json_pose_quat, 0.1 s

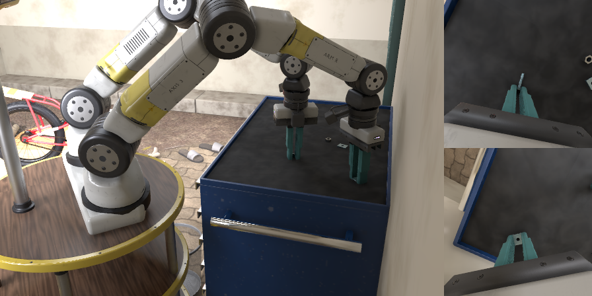R 639 -382 13, 5 0 -100, 6 100 0, 18. L 569 -198 12, 0 0 -100, 92 -39 0, 10. Camera -84 -1138 568, 38 82 -43, 90 -43 -3
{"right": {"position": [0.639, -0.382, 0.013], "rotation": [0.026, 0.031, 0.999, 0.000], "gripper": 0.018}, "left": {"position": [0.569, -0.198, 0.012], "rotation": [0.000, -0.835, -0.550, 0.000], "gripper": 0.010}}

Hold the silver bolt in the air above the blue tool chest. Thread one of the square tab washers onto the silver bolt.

{"right": {"position": [0.639, -0.381, 0.011], "rotation": [0.027, 0.030, 0.999, 0.000], "gripper": 0.000}, "left": {"position": [0.569, -0.198, 0.011], "gripper": 0.000}}
